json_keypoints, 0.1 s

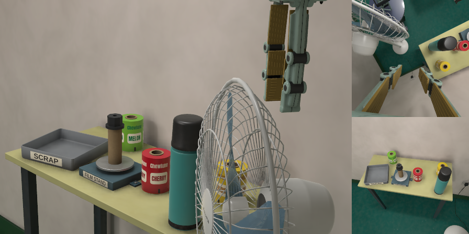R 734 8 331, 0 -2 -100, 57 82 -2, 60. Camera -95 -478 590, 71 63 -31, 67 -74 3
{"arm": {"points": [734.3, 9.6, 451.3, 711.2, -25.2, 332.0, 756.5, 40.6, 330.8]}}

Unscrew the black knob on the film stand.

{"arm": {"points": [748.4, 58.1, 449.4, 721.9, 29.0, 329.2, 775.8, 87.8, 329.5]}}
